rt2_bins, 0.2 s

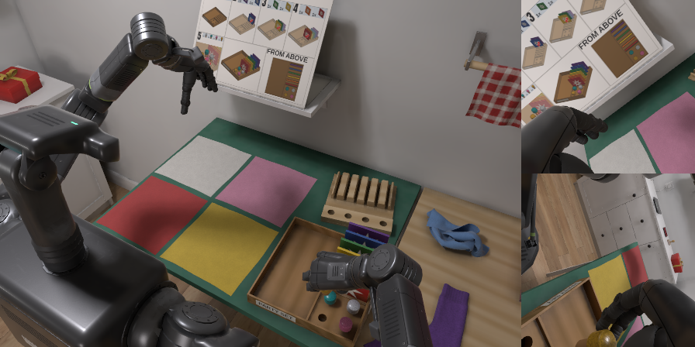R 335 -324 175, 41 16 -90, -37 93 0, 22, tips 14 27 124, 24 65 125, 6 64 125, -10 43 56, -22 42 51. L 513 116 423, 0 0 -100, -100 0 0, 96, tips 15 12 123, 21 -106 124, 4 -106 125, -13 -107 122, -28 -104 102. Base. Camera -153 -475 956, 63 40 -67, 51 -86 -3

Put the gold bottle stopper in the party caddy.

0 126 127 111 129 128 131 235 128 128 128 128 128 128 128 128 128 128 128 128 128 128 128 128 128 128 128 128 128 0 128 128 128 128 128 128 128 128 128 128 128 128 128 128 128 128 128 128
